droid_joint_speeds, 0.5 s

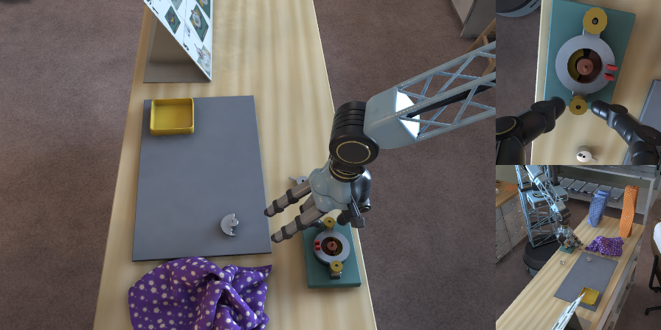R joints 28 42 33 103 -31 45 -22, 724 -44 69, 0 0 -100, 72 69 0, 32, tips 0 -29 176, 30 121 160, 0 26 178, -30 124 157. Torso joints 480. Camera 583 498 952, 33 -51 -80, -83 -56 2

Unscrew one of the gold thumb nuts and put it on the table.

[-0.32, -0.10, -0.45, 0.00, 0.42, -0.11, 1.51, 0.79, 0.000, 0.000, 0.000, 0.000, 0.000, 0.000, 0.000, 0.000, 0.000, 0.000, 0.000, 0.000, 0.001]
